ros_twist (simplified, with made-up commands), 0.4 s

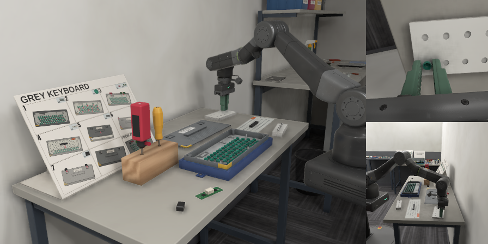R 768 -130 28, 0 0 -100, -15 99 0, 15. Base. Camera -374 1085 448, 74 -61 -28, -64 -77 -2

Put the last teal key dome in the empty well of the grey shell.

twist: {linear: {x: 0.000, y: 0.003, z: 0.014}, angular: {x: 0.00, y: 0.00, z: 0.00}}
gripper: {position: 0.010}
cmd_vel: {linear: {x: 0.000, y: 0.000}, angular: {z: 0.000}}
